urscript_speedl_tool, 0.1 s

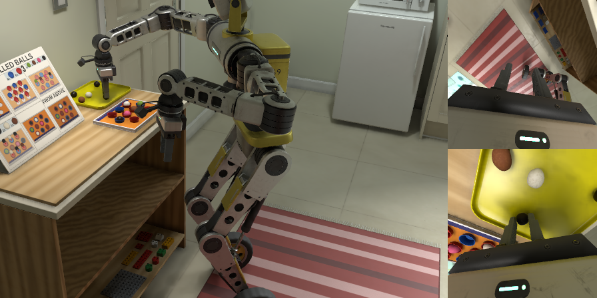R -447 810 1930, 0 100 0, -36 0 93, 25. L -136 697 1252, -10 99 -3, -29 0 96, 42. Base. Camera 851, 2 48 88, 100 -4 0

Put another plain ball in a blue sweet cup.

speedl(in_tool([0.000, 0.000, -0.068, 0.00, 0.00, 0.00]), a=5) # right
rq_move(205) # right
speedl(in_tool([0.000, 0.000, 0.000, 0.00, 0.00, 0.00]), a=5) # left
rq_move(157) # left
set_base([0.000, 0.000, 0.00])
